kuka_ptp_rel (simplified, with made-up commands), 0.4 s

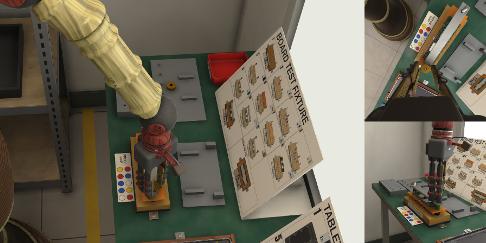R joints 42 20 39 91 0 30 -136, 429 -355 108, -1 0 -100, 100 7 -1, 35. Torso joints 266. Camera -51 -949 1386, 41 44 -80, 79 -61 7

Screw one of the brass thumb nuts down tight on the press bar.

PTP_REL {A1 0.14, A2 0.09, A3 -0.07, A4 -0.09, A5 0.41, A6 0.18, A7 -8.44}
